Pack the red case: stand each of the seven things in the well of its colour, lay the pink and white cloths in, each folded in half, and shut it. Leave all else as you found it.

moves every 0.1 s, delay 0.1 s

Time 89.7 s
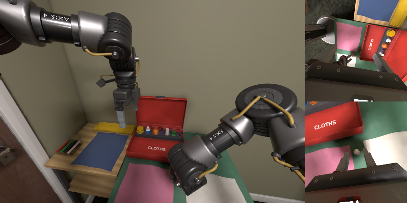C527 R534639334508582557599500485042e568538310 L478568344500600500522500598110e425491308

R500514506500500500500
R499508503
hold
hold
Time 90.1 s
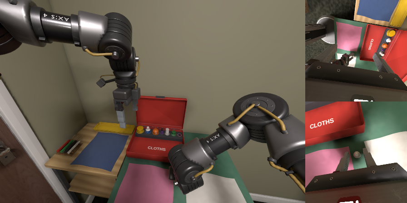C527 R533645337508582557599500485042e569545311 L478568344500600500522500598110e425491308

R501500499500500500473
hold
hold
hold
hold
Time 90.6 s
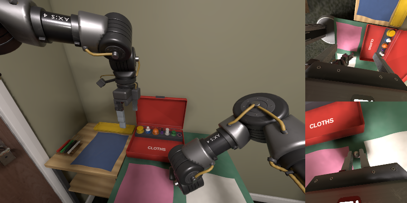C527 R534645336508582557599500485019e569545311 L478568344500600500522500598110e425491308

hold
R500497500500500500494
R500485500e500485497
R500470501e501471493
R501457504
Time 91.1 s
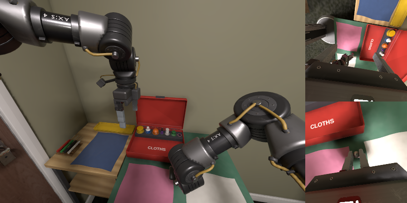C527 R534642336508582557599500485019e569542311 L478568344500600500522500598110e425491308

R502453509
R506463525
R509479541
R512491551e520504498
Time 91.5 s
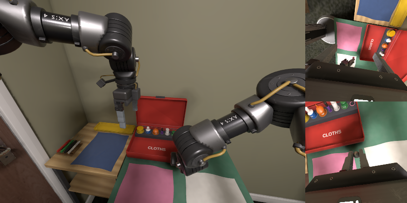C526 R535625342508582557599500485019e575529306 L478568344500600500522500598110e425491308

R512497554e514509501
R512499553e509512503
R512500553e504513504
R513501553
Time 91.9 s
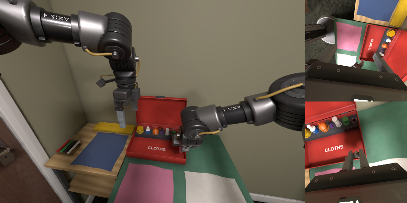C527 R540622363508582556599500485019e581531306 L478568344500600500522500598110e425491308

R512501553
R512503553
R511505550
R509512541
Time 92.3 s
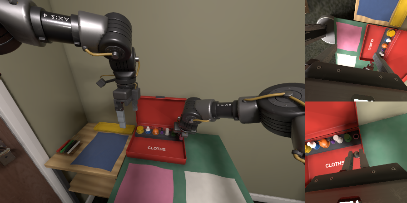C527 R545623386508583556599500485019e579538309 L478568344500600500522500598110e425491308

R506520530e487531507
R503525518e492530505
R502525511
R501515505
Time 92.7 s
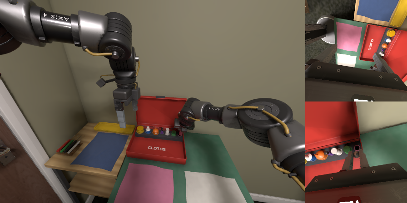C527 R548630399508582556599501485019e574550312 L478568344500600500522500598110e425491308

R500506501
hold
hold
hold
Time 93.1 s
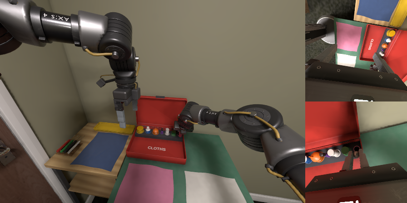C527 R549634401508582557599500485019e572554312 L478568344500600500522500598110e425491308

hold
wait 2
R500500501
R500500503
R500501505
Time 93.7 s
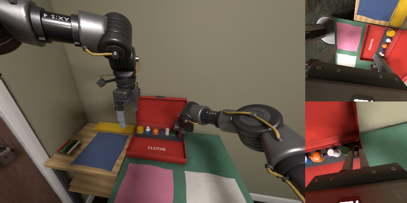C527 R549634401508582557599500485019e572554312 L478568344500600500522500598110e425491308

R500501506
R500501506
R500501505
R501501505
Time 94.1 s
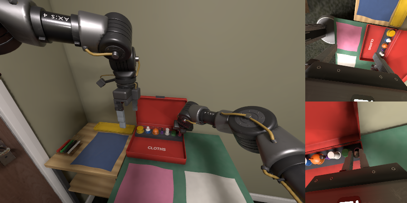C527 R549634403508582556599500485019e570556313 L478568344500600500522500598110e425491308

R501501506
R501501506
R500501506
R500500505e496509501
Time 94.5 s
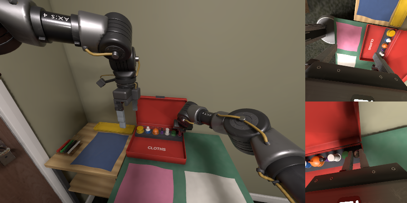C527 R549635406508582556599500485019e567558313 L478568344500600500522500598110e425491308

R501501504 Le500500500
R502504502
R500506501
R500504501
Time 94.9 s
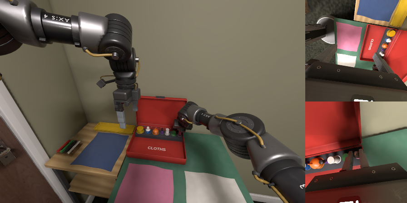C527 R549636407508582556599500485019e566561313 L478568344500600500522500598110e425491308

R500506499
R500506499
R500505500
R500505500
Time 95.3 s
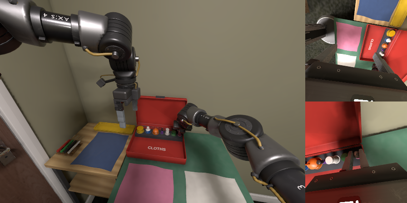C527 R549638407508582556599500485019e565563313 L478568344500600500522500598110e425491308

R500506500
R500505500
hold
R500500500
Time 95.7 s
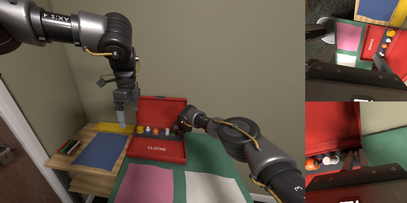C527 R549641407508582556599500485019e565565313 L478568344500600500522500598110e425491308

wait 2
R500500500501500500510 L500500500500500500460
R500500500501500500506 L500500500500500500460
L500500500500500500460
L500500500500500500460
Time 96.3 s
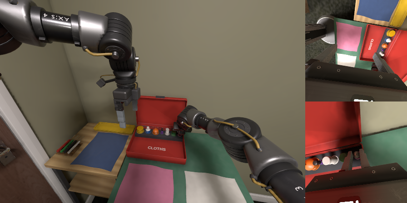C527 R549641407508582557599500485028e565565313 L478568344500600500522500598106e425491308

L500500499500500500460
L500500499500500500467
hold
L500499500
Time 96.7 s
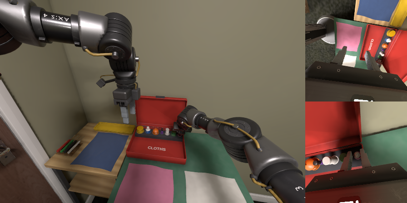C527 R549641408508582557599500485025e565565313 L478568344500600500522500598048e425491308

R499495497
R498485492
R498475485499501500519
R496471473499502500500e522464497
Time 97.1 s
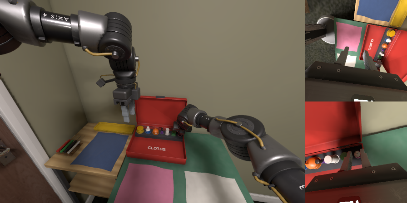C527 R549638406508582557599500485025e568562313 L478568344500600500522500598044e425491307

R494473465499505501500
R491482463497510504500
R489491466496515506500
R488497469495517506500
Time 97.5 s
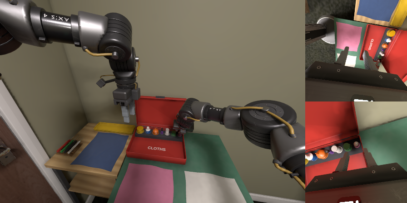C526 R546628393510583555597503478044e576549312 L478568344500600500522500598044e425491308

R488499470495518506500
R489499470495518506500
R489499470495517506500e491494500
R488499470495517506500e489489499
